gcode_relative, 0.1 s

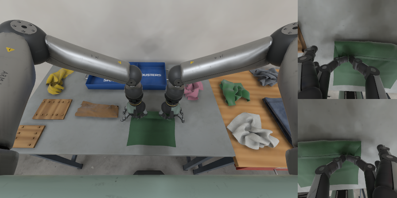R 455 -107 33, -1 -1 -100, -3 -100 1, 0, tips 0 -13 145, 23 81 144, 0 5 143, -23 81 143. L 460 61 31, -1 0 -100, -2 -100 0, 0, tips 0 12 144, 23 -81 143, 0 -5 143, -23 -85 143. Base. Head 0 54. Camera 129 0 665, 58 0 -81, 0 -100 0

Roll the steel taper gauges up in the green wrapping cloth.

T1 G91 G1 X-0.4 Y-1.6 Z0.0 A0.0 B0.0 C0.0 S11.8
T1 M100 (thumb) 0.0 -2.3 0.7
T1 M100 (index) 0.0 1.0 -1.0
T1 M100 (middle) 0.0 3.6 1.2
T1 M100 (ring) 0.0 3.2 -2.4
T2 G91 G1 X-0.5 Y1.9 Z0.3 A0.0 B0.0 C0.0 S12.3
T2 M100 (thumb) 0.0 2.7 1.1
T2 M100 (index) 0.0 -2.8 -2.0
T2 M100 (middle) 0.0 -3.7 1.7
T2 M100 (ring) 0.0 -2.5 -2.5
